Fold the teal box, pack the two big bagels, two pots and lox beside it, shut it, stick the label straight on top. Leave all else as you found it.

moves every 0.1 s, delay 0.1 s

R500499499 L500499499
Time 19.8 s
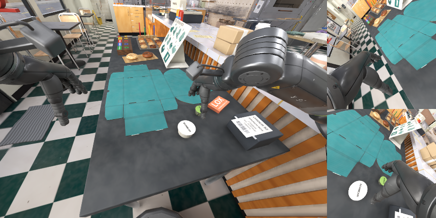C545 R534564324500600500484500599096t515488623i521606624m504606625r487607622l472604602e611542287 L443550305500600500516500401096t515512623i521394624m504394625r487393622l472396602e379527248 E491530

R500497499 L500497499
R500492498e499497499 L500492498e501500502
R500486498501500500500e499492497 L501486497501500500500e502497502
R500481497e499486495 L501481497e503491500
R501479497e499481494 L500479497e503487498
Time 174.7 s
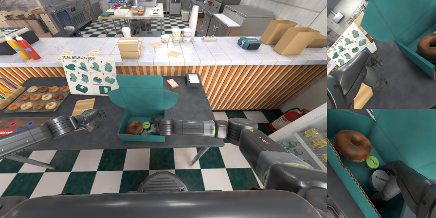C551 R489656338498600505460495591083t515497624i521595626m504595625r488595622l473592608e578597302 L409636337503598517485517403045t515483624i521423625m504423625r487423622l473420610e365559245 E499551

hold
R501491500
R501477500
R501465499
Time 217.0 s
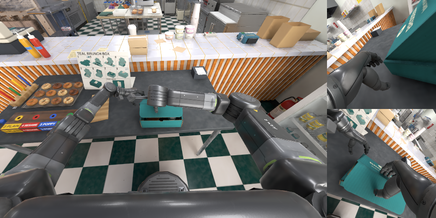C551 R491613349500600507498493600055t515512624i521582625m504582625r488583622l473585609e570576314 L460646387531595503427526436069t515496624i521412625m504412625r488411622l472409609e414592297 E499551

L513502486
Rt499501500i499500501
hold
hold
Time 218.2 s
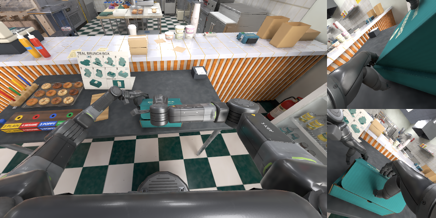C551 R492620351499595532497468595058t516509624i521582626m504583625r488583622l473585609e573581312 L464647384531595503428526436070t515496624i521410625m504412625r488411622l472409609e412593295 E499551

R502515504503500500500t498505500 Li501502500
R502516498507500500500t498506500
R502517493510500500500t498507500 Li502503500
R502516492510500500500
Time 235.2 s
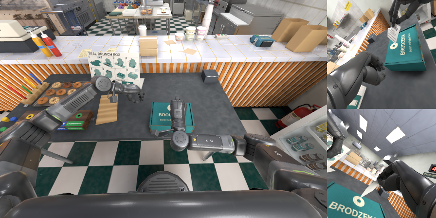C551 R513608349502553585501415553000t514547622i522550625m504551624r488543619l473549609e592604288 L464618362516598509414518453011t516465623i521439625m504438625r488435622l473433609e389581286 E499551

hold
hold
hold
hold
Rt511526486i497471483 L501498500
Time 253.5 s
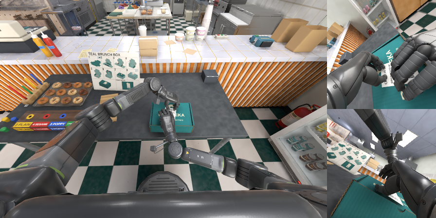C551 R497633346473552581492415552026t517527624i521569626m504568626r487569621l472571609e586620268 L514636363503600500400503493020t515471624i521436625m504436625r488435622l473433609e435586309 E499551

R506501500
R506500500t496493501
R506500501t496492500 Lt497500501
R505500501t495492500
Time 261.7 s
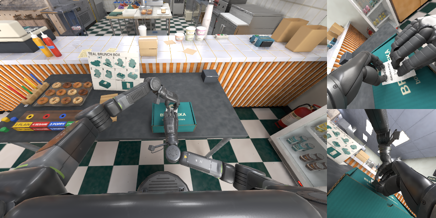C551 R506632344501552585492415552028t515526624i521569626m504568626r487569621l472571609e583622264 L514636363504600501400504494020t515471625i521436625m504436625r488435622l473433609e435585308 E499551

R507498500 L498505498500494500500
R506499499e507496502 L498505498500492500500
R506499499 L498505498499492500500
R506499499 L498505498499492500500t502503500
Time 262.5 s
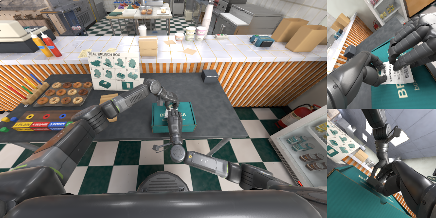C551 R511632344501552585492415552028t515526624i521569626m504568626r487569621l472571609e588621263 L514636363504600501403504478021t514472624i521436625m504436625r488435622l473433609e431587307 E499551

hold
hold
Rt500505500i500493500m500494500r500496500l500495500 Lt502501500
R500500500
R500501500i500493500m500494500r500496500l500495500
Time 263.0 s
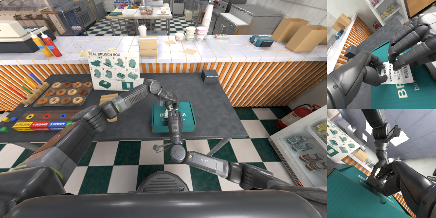C551 R511632344501552585492415552022t515528624i521565626m504565626r487567621l472569609e588620263 L514636363504600501403504478021t516472624i521436625m504436625r488435622l473433609e431587307 E499551

Rt500504500i500493499m500494499r500496500l500494500
R499501500t500504500i500493500m500494500r500496500l500494500 L499504498t501500501
R499501500t500504500i500494500m500495500r500496500l500494500
R500501500t500504500i500494500m500495500r500495500l500494500
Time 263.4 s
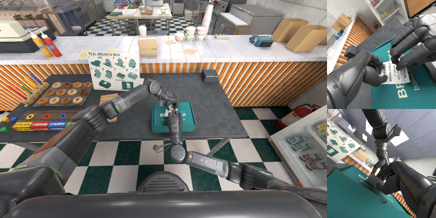C551 R511632344501552585492415552009t515533624i521557626m504557625r487562621l472561609e588621263 L514636363504600501403504478021t516472624i521436625m504436625r488435622l473433609e431587307 E499551

R500501500t500504500i500494500m500495500r500496500l500494500 Lt501499500
R501501500t500504500m500495500r500495500l500494500
R500501500i500498499r500495500
Rt500504498i500496498m500500499r500491500l500494500
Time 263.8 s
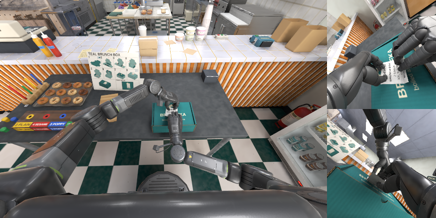C551 R511633344501552585492415552002t515535625i521553626m504552626r487558621l472555610e588621263 L514636363504600501403504478020t515471625i521436625m504436625r488435622l473433609e431587307 E499551

Rt500506498i500495498r500491500
Rt500506498i500495499m500500499
Rm500499500 Lt501499500
Ri499495498
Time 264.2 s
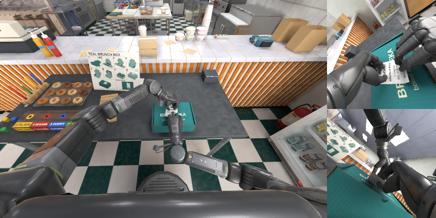C551 R511633344501553585492415552000t515536624i521552626m504552625r487547622l472549610e588621263 L514636363504600501403504478020t515471625i521436625m504436625r488435622l473433609e431587307 E499551

Ri499495498
R501500501
R501498502t501505499i500497499
R501496502
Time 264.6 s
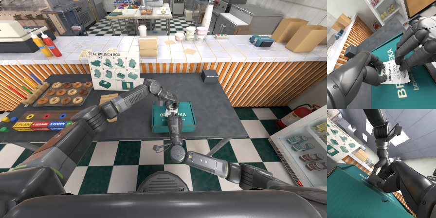C551 R511633344501553585492415552000t515537624i521551626m504551625r487547621l472549610e588621263 L514636363504600501403504478020t515471625i521436625m504436625r488435622l473433609e431587307 E499551

R500494503t500506499
R500493503t500507498
R500492503
R500492503
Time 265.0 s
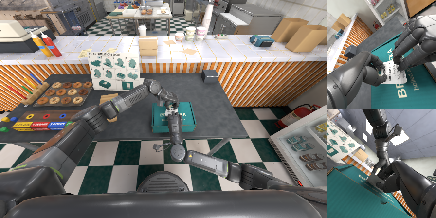C551 R512632345501553585492415553003t516533625i521551626m504551625r487547621l472549610e588620264 L514636363504600501403504478020t515471625i521436625m504436625r488435622l473433609e431587307 E499551

R500491503 Lt500498500
R500491503
R500492502
hold
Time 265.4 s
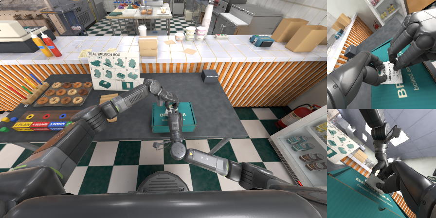C551 R512628346501552585492415552003t515534625i521553626m504551625r487547621l472549610e588620265 L514636363504600501403504478020t515471625i521436625m504436625r488435622l473433609e431587307 E499551

hold
hold
Rt501503499i499495498
Rt501502500 Lt501498499
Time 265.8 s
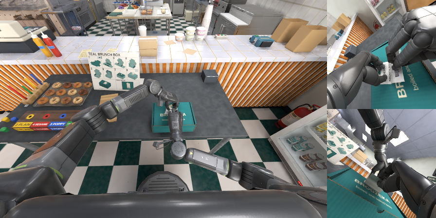C551 R512628347501552585492415552000t515539624i521552626m504551625r487547621l472549610e588620265 L514636363504600501403504477020t515471625i521436625m504436625r488435622l473433609e431587307 E499551

hold
Rt501503499i500496499
Ri500497499
R500500500
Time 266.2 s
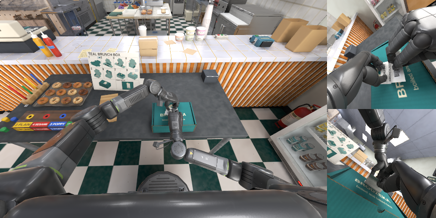C551 R512628347501552585492415552000t515538624i521551626m504551625r487547621l472549610e588620265 L514636363504600501403504478020t515471624i521436625m504436625r488435622l473433609e431587307 E499551

Lt501498500
hold
R500500500
L499502499e498498501
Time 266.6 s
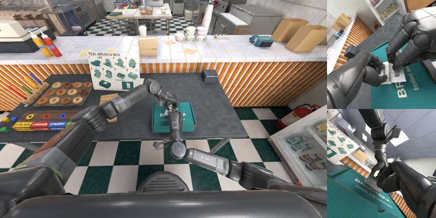C551 R512628347501552585492415552000t515538624i521551626m504551625r487547621l472549610e588620265 L514636363504600501403504478020t515471624i521436625m504436625r488435622l473433609e431587307 E499551

L497495499500499500500
L494487500500500500500
L488485502500504500500t500500501
L482489502500509500500t499501500
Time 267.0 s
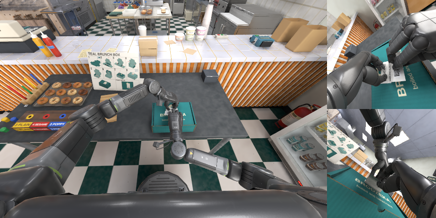C551 R512629347501552585492415552000t515538624i521551626m504551625r487547621l472549610e588620264 L512633363503600501403504478018t516469624i521436625m504436625r488435622l473433609e429584308 E499551

L478494502500512500500
L475496502500511500500
L468500501500507500500t500501500
R500499499 L464506500
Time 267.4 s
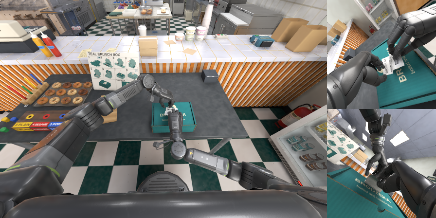C551 R512628347501552585492415552000t515538624i521551626m504551625r487547621l472549610e588620265 L503631364503600501400503492019t515470624i521436625m504436625r488435622l473433609e425583307 E499551

R500496499 L472512499
R500492499 L486514499
R500490499 L497509499
R500490499
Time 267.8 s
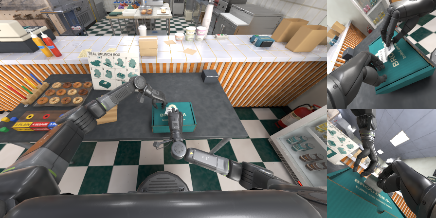C551 R512627347501553585492415552000t515538624i521551626m504551625r487547621l472549610e589620265 L494636364504600500400504493019t515471624i521436625m504436625r488435622l473433609e421586305 E499551

R500490500 L500501499
R500489502
R500489503 L500501499
R500490503
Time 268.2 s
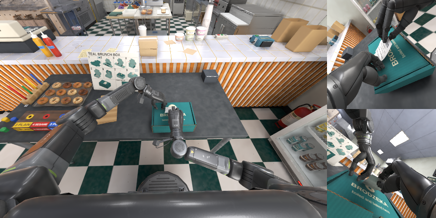C551 R512623347501552585492415552000t515538624i521550625m504551625r487547621l472549610e588619266 L494636364503600501400503493020t515471624i521436625m504436625r488435622l473433609e421586305 E499551

R500493502 Lt500500501
hold
hold
hold
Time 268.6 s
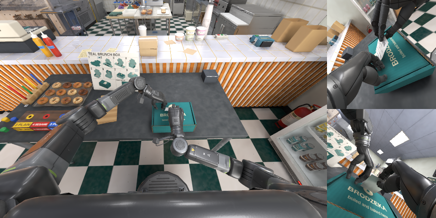C551 R512621348501552585492415552000t515538624i521550625m504551625r487547621l472549610e588619266 L494636364503600501400503493019t515470625i521436625m504436625r488435622l473433609e421586305 E499551

hold
R500494498e502498504 Lt499500500
R500489498500499500500 L499501499
R503490500500497500500 L496494500500498500500
R506495502500494500500 L493487501500495500500
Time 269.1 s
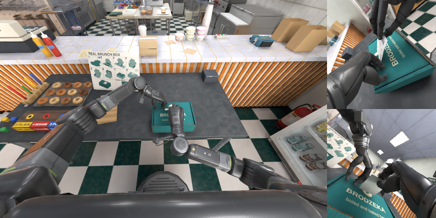C551 R512618348499553585491415552000t515538624i521550625m504551625r487547621l472549610e590618268 L493636364503600500400503492019t515470625i521436625m504436625r488435622l473433609e420585305 E499551

R509498503500492500500 L491480502500493499500
R509499503501492500500 L491479501500493499500t500501500e486490499
R508499503501492500500m500498499 L490479501500493500500
R507499503500493500500 L491481501500494500500
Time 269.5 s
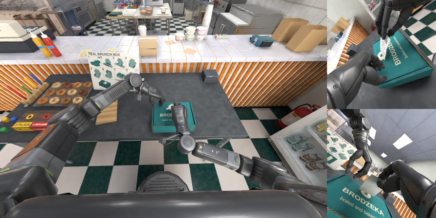C551 R515618349491552585486415551000t515538624i521550625m504551625r487547621l472549610e596615268 L490629365504600501401504484020t514471625i521436625m504436625r488435622l473433609e416583304 E499551

R505499502 L494488500500496500500
R502499500500498500500
R500499499
hold
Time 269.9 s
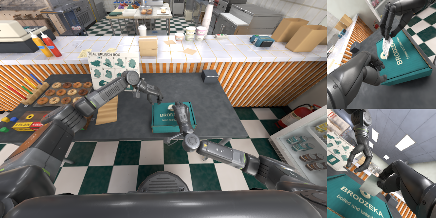C551 R516618350487552584484415550000t515538624i521551625m504551625r487547621l472549610e601611268 L488625365504600501402504479020t514471625i521436625m504436625r488435622l473433609e413581304 E499551

hold
hold
hold
R500498498
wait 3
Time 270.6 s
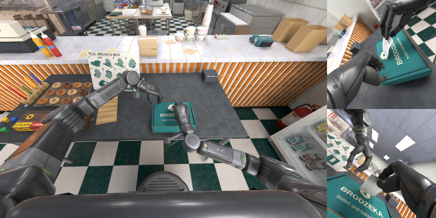C551 R516618350487552584483415550000t515538624i521551625m504551625r487547621l472549610e601611268 L488625365504600501402504479020t514471625i521436625m504436625r488435622l473433609e413581304 E499551

R499500502500503502500
R498500504500505505500
R497500506500506506500
R498501505500506506500
R499506501500504504500
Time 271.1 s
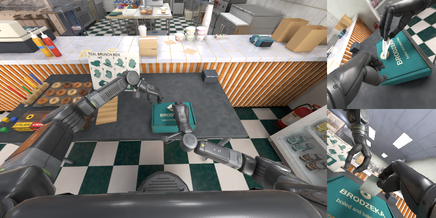C551 R515618352489552585492414551000t515538624i521551625m504551625r487547621l472549610e596615268 L488625365504600501402504479020t514471625i521436625m504436625r488435622l473433609e413581304 E499551

R500511494
R501515488
R501517485e502503492
R501518486
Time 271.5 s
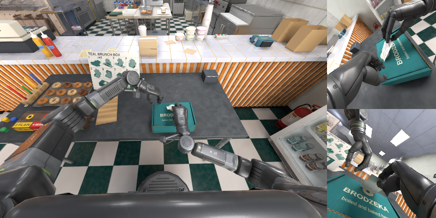C551 R516623350490552585495414551000t515538624i521551625m504551625r487547621l472549610e595616264 L488625365504600501402504479020t514471625i521436625m504436625r488435622l473433609e413581304 E499551

R500516489
R500509494
hold
hold
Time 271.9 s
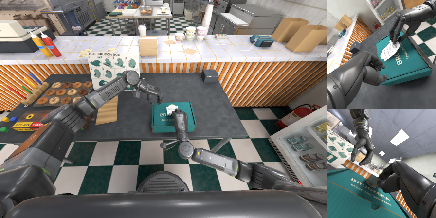C551 R516628346490551585495414551000t515538624i521551625m504551625r487547621l472549610e595617263 L488625365504600501402504479020t514471625i521436625m504436625r488435622l473433609e413581304 E499551

hold
R500506497 L522500496500502500500
R501513495 L544501492500505500500
R501515494 L557503489500506500500
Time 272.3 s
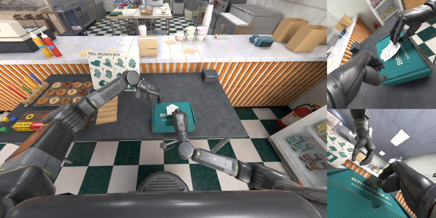C551 R516630346490552585495414551000t515538624i521551625m504551625r487547621l472549610e596617262 L494625364504600500402504481020t514471625i521436625m504436625r488435622l473433609e419582306 E499551

R502512496 L554506489500505500500
R501507497 L544514488501504500500e530504506
L531522489
L516525492
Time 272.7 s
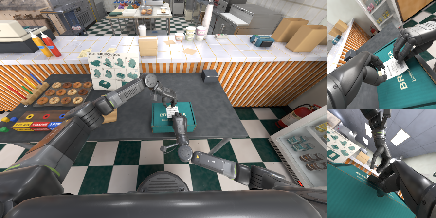C551 R516635344489552585495414551000t516538624i521550625m504551625r487547622l472549610e594618261 L513630360503600500401503488020t514471625i521436625m504436625r488435622l473433609e430584308 E499551

Rt499503499 L507522494
L501512497
Rt499504499r501499499
Rr501498499 L499505498
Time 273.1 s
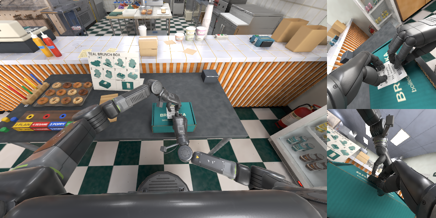C551 R516635345490552585495414551000t516537624i521550625m504550625r487548622l472549610e595618261 L516636359504600501401504488021t514472625i521436625m504436625r488435622l473433609e433586308 E499551

Lt501499499
Rr500499500
R500498500t499502500i500499500m500499500 Lt502498500
R500497500t500500499i500499500m500499500r500500499
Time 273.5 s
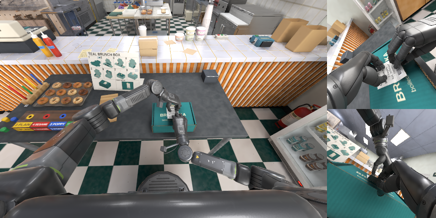C551 R516635345490552585495414551000t516537624i521550625m504550625r488548622l472549610e595618261 L516636359503600501401503488021t514472624i521436625m504436625r488435622l473433609e433586308 E499551

R500496501t500499500i500501500m500501500r500501500l500501500
R500496501t500498500i500502500m500502500r500502500l500502500
R500496500t500498500i500504500m500504500r500503500l500503500 Lt502498500
R500496499t500497500i500504500m500504500r500504500l500504500
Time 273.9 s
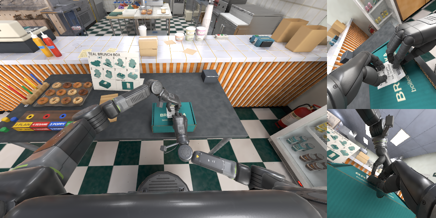C551 R516634345490552585495414551001t516535624i521551625m504552625r488549622l472550609e595618261 L516636359503600501401503488020t514471624i521436625m504436625r488435622l473433609e433586308 E499551

R500495496t500493499i500512500m500510500r500511500l500510500
R500495492t499493499i500510500m500509500r500508500l500514500
R500494485t499495499r500509500l500510500 Lt502498500
R500493478r500506500l500506500e506499492 Lt499498500
